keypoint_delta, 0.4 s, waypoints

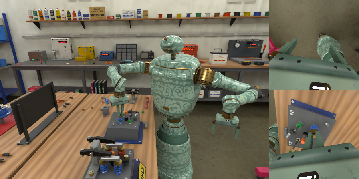R -97 498 911, 0 100 -1, -91 -1 -42, 13. L 529 601 829, 0 100 0, -92 0 38, 110. Base. Camera 661, 0 35 94, 100 1 0

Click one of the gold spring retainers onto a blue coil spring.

R501512501499501499499501499 L500500500 B500501500
